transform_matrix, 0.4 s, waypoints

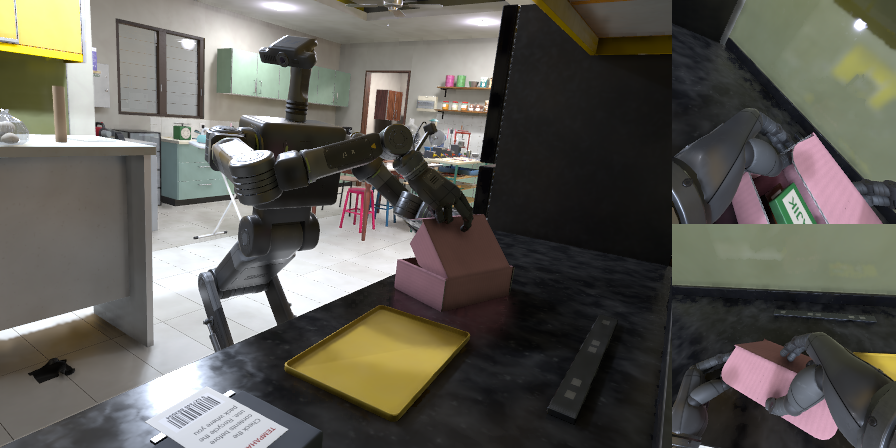R 552 110 168, -16 56 -81, 99 11 -11, 70, tips 15 4 124, 24 89 125, 7 89 125, -10 41 65, -21 40 59. L 559 220 120, 91 -36 -22, -37 -93 0, 1, tips 16 -38 124, 24 -54 126, 7 -54 125, -10 -43 56, -22 -42 51. Base. Camera 1206 -714 371, -77 59 -23, 59 80 8
right matrix: -0.027 0.987 -0.158 0.552 0.820 0.112 0.561 0.110 0.572 -0.115 -0.812 0.168; gripper: 0.070; thumb: 0.015 0.004 0.124; index: 0.024 0.089 0.125; middle: 0.007 0.089 0.125; ring: -0.010 0.041 0.065; little: -0.021 0.040 0.059
left matrix: 0.203 -0.369 0.907 0.559 -0.079 -0.929 -0.361 0.220 0.976 0.001 -0.218 0.120; gripper: 0.001; thumb: 0.016 -0.038 0.124; index: 0.024 -0.054 0.126; middle: 0.007 -0.054 0.125; ring: -0.010 -0.043 0.056; little: -0.022 -0.042 0.051
base: 0.000 0.000 0.000

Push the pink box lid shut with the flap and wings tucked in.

right matrix: -0.042 0.990 -0.138 0.552 0.820 0.113 0.561 0.110 0.570 -0.090 -0.817 0.161; thumb: 0.015 0.005 0.124; ring: -0.011 0.040 0.066; little: -0.021 0.039 0.059
left matrix: 0.279 -0.505 0.817 0.530 -0.163 -0.863 -0.478 0.232 0.946 0.000 -0.323 0.121; gripper: 0.015; thumb: 0.016 -0.029 0.124; index: 0.024 -0.065 0.125; middle: 0.007 -0.064 0.125; ring: -0.010 -0.043 0.058; little: -0.022 -0.041 0.053
